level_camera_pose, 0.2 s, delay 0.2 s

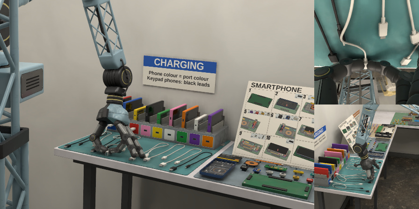R -148 486 1493, -6 94 -34, 92 -8 -37, 3, tips 0 -16 158, 30 116 164, 0 10 158, -30 113 166. Camera 495, 1 20 98, 100 -5 0
R463622623494594466592492463003t500500500i500500500m500500500r500500500

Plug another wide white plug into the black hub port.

R463622624496594467593491463000t500507496i500504497m500492496r500507494
